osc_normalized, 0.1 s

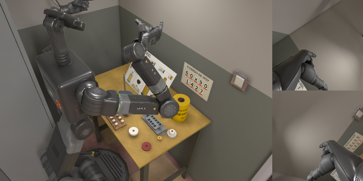R 379 -124 669, 46 87 17, 88 -44 -15, 72, tips 15 -12 123, 15 105 124, 6 44 74, -10 40 66, -21 39 60. L 346 416 607, 55 -82 17, -83 -56 -3, 72, tips 15 12 123, 16 -105 124, 6 -43 74, -10 -40 66, -21 -39 60. Base. Camera -234 -826 1097, 45 59 -67, 79 -61 0

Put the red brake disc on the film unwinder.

[0.024, -0.038, -0.034, 0.000, 0.000, 0.000, -0.37, 0.001, 0.029, 0.012, 0.001, -0.064, 0.010, 0.000, 0.000, 0.000, 0.000, 0.000, 0.000, 0.000, 0.000, 0.000, 0.026, -0.008, -0.052, -0.005, 0.020, 0.000, -0.41, 0.001, -0.029, 0.006, -0.001, 0.026, 0.004, 0.000, 0.000, 0.000, 0.000, 0.000, 0.000, 0.000, 0.000, 0.000, 0.000, 0.000, 0.000]
